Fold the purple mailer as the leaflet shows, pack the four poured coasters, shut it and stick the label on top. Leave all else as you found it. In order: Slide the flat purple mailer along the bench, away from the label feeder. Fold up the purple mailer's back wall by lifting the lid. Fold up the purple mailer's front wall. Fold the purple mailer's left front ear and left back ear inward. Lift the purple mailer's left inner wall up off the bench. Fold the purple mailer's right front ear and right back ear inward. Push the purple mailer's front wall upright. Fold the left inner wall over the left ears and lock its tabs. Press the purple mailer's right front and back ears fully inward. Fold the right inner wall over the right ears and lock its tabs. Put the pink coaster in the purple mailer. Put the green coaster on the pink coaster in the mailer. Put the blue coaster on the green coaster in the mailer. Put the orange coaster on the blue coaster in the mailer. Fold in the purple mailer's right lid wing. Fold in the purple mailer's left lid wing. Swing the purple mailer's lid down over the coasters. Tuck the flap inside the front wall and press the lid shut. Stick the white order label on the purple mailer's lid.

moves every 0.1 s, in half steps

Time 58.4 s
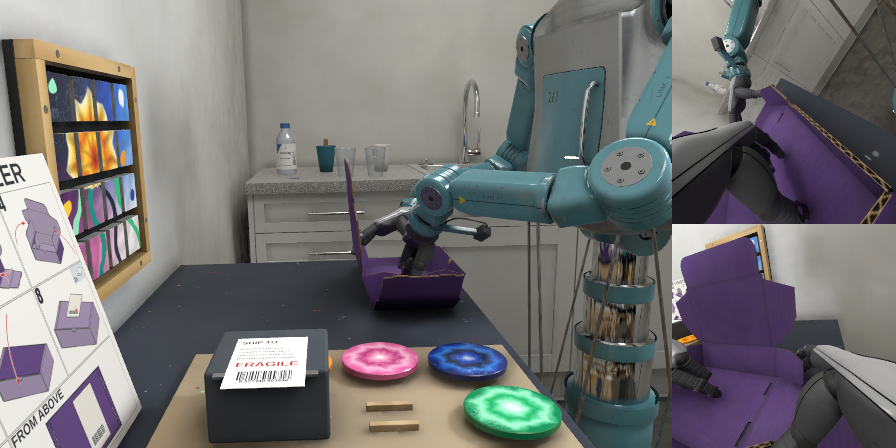C510 R528571541501567426400499498096t514464606i522628608m504609624e615526607 L530574500471596500502501400045t512493624i514411625m507456572e592521426

R505502497t501510507i499494504m500498499
R500502496t501523514i499485508m500495500
R499502494t502533516i499477509m500489500
R497500495t501526511i499482507m500486501
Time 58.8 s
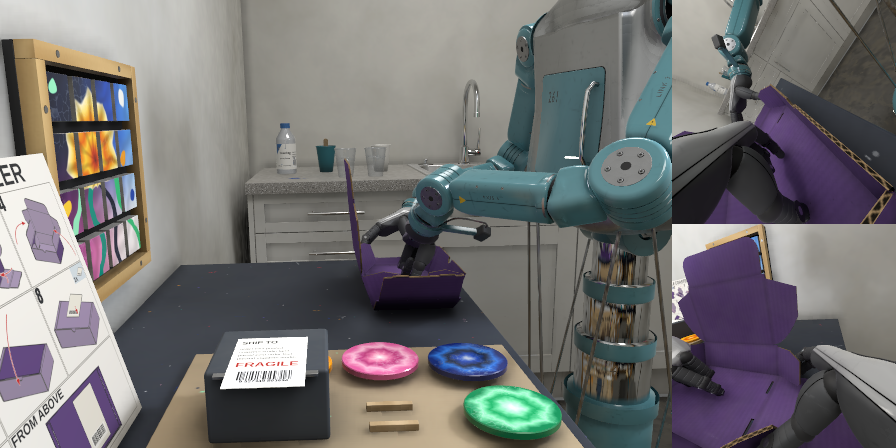C510 R528571540501567425400500498096t516489621i521611616m504601624e615526607 L530574500471596500502501400045t512493624i514410625m507456572e592521426

R497500493t501523507i500481507m500481503
R497502484t500522503i500482506m500484502
R499504470t500523501i500481506m500490501
R498506459t501529500i500478507m500484497
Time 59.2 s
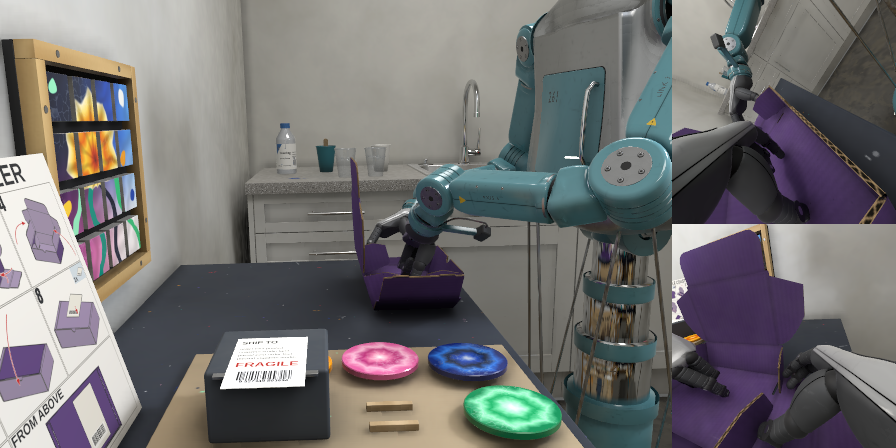C510 R528571536501567425400500498058t514514626i520591624m504584626e616527605 L530574500471596500502501400045t512493624i514411625m507456572e592521426

R498506454t502526497i500478503m500499499
R500506453t502510499i500489501m500506500
R500506453t501491501i501503500m500513502
R498506454t500478502i501514500m500511501
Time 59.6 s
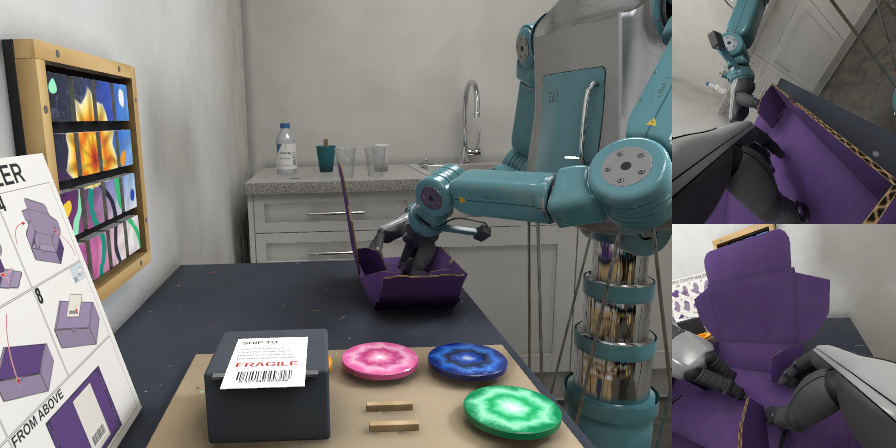C510 R528572527501567425400500498044t516525626i520579627m504588626e616531597 L530574500471596500502501400045t512493624i514411625m507456572e592521426

R497506457t500478501i501514500m500508500
R498506472t500482499i500511499
Rt501488499i500507499m500504500
Rt501491499m500504500
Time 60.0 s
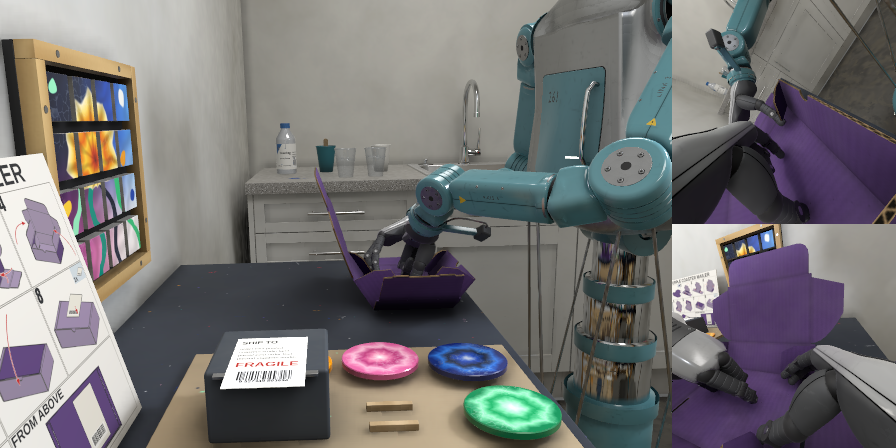C510 R528573522501567425400499498072t515507626i521593626m504593625e616533592 L530574500471596500502501400045t512493624i514411625m507456572e592521426

Rt500492500i500503500
Rt500493500i500502500
Rt500493499i500502500
R499502507m500503500
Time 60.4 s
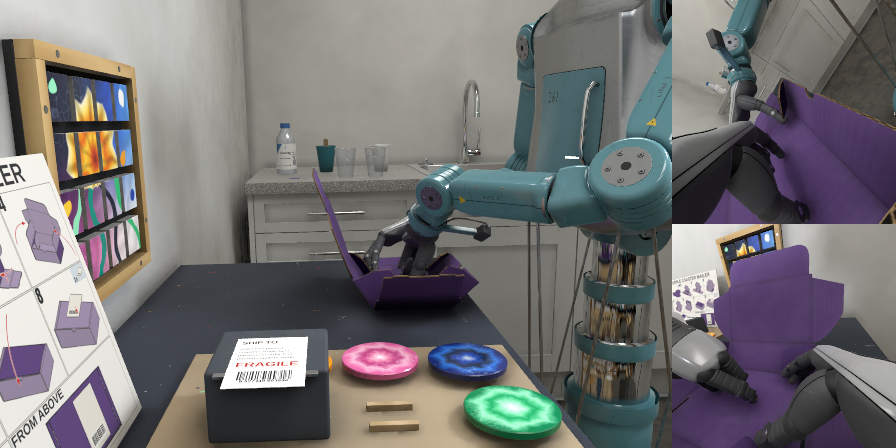C510 R528573522501567425400499498077t515503626i521596626m505594625e616533592 L530574500471596500502501400045t512493624i514410625m507456572e592521426

R498498529t501493499i500503500m500505500
R496494553t500491499i500505499m499506500
R496486562t500490499i500505499m499505500
R495480560496500497500t500490498i500505499
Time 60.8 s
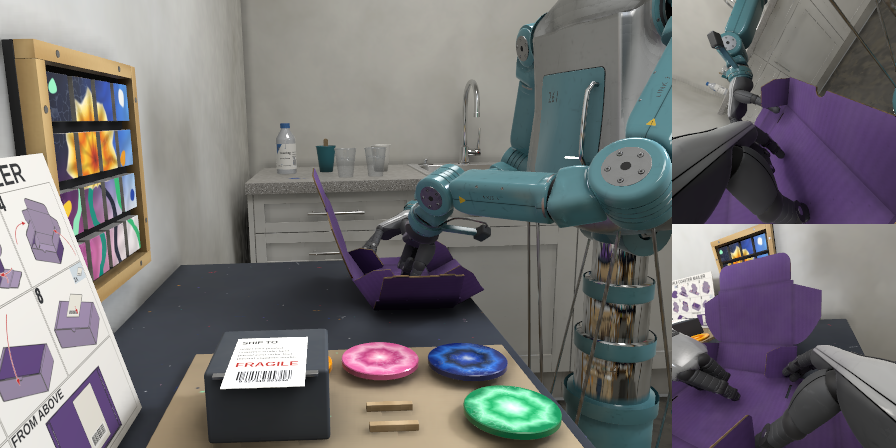C510 R528571532501567425400500498088t514498626i521600625m504601625e616530600 L530574500471596500502501400045t512493624i514410625m507456572e592521426

R491474551489500496500t501490498
R487472537482500495500t502491498i500501500e486476542
R481474520474500492500t502491498i500499500e481484526
R479476508467502491500
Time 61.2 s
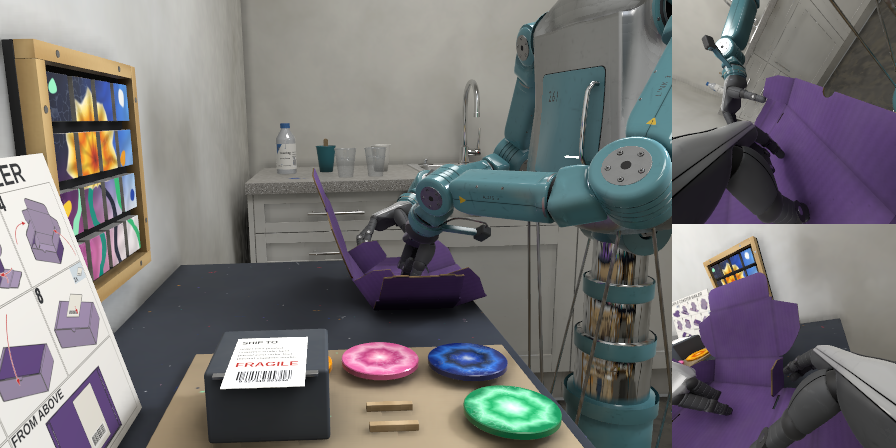C510 R526565539503555416400503498096t515489623i521602625m504602625e613525608 L530574500471596500502501400045t512493624i514410625m507456572e592520427

R477476502465502492500
R475476499465502492500t500502501
R477478498465502492500t499504501
R477478498465502492500
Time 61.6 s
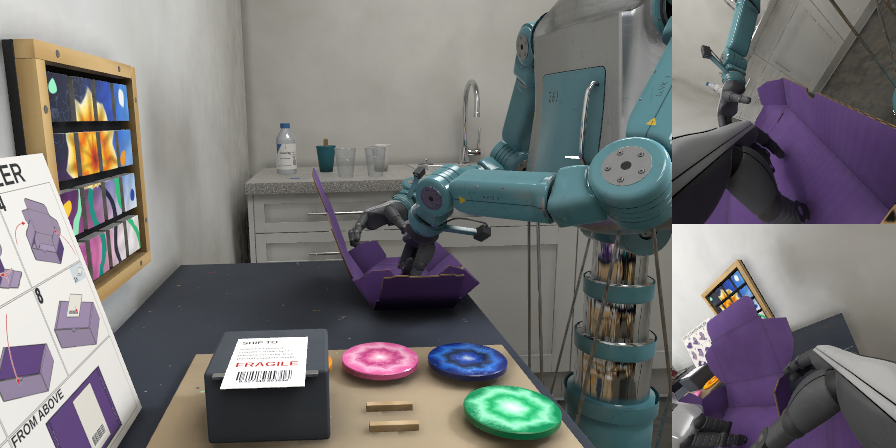C510 R521559538504532405400508498096t515490624i521602625m504602625e610527606 L530574500471596500502501400045t512493624i514410625m507456572e592520426

R479478497465502492500
R481480498470502492500
hold
hold
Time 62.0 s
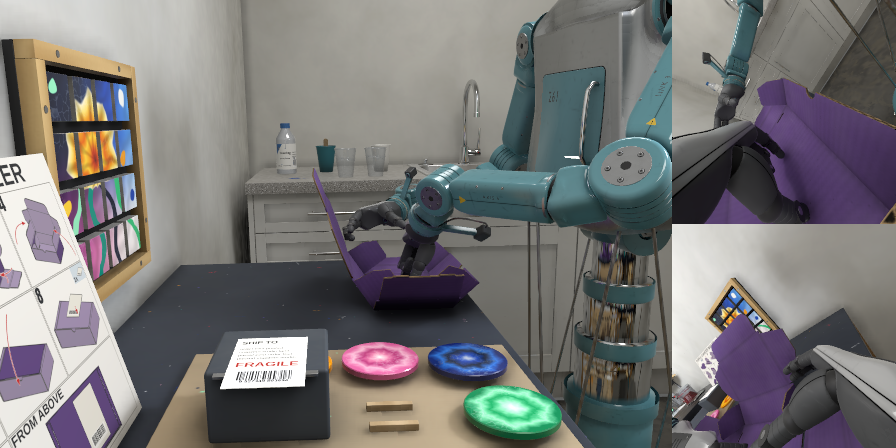C510 R518555538504516401401512497095t515491624i521602625m504602625e609529600 L530574500471596500502501400045t512493624i514410625m507456572e592520427

R497502499
hold
hold
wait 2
R497504499
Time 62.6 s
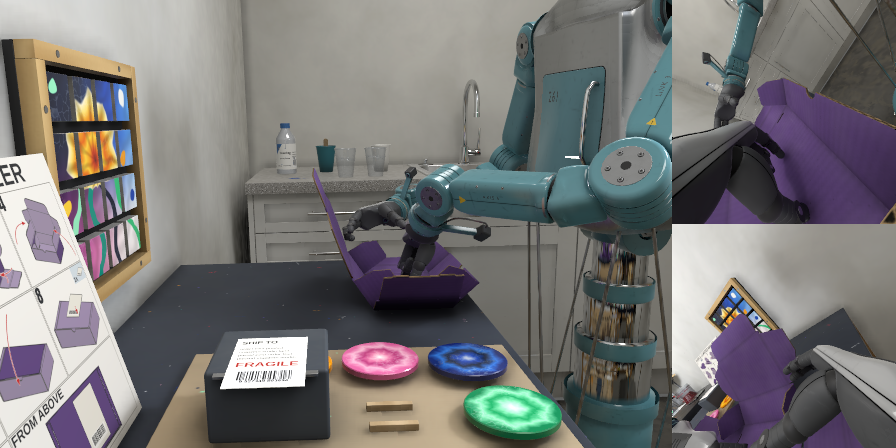C510 R518555538504516401401512498095t515491624i521602625m504602625e609529600 L530574500471596500502501400045t512493624i514410625m507456572e592520426

hold
hold
hold
R492500488t500506500i500494500m500496500
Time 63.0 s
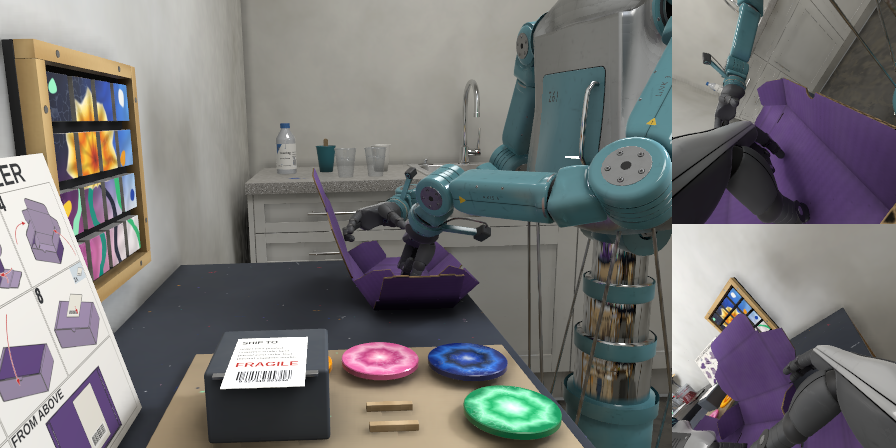C510 R518555538504516401401512498095t515492624i521601625m504602625e609529600 L530574500471596500502501400045t512493624i514410625m507456572e592520426

R486500476t500512500i500489500m500490500
R486502469t500513500i500488500m500488500
R486504469t500511500i500489500m500488500
R486506471i500494500m500495500
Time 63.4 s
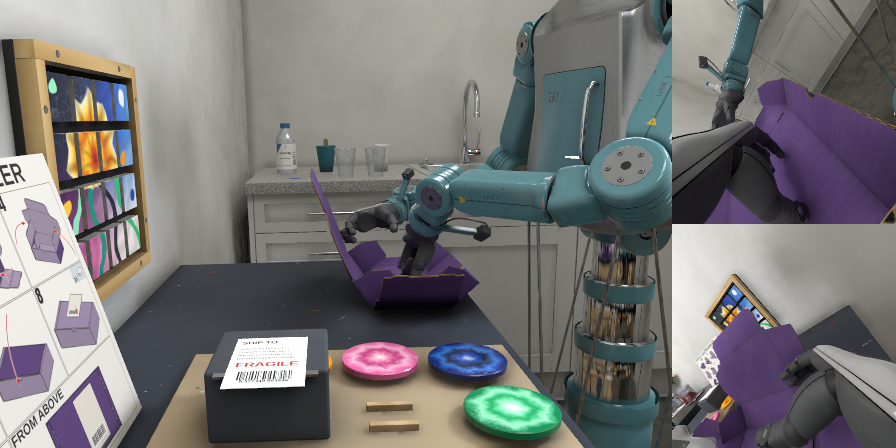C510 R516555532504516401401512498066t515506624i521587625m504588625e606530597 L530574500471596500502501400045t512493624i514410625m507456572e592520426

R490510474t500504500m500495500
R497518484t501508500i500496500m500498500
R505522491t501515499i500491500m500496499
R514516496t500499500i501500500m500499500
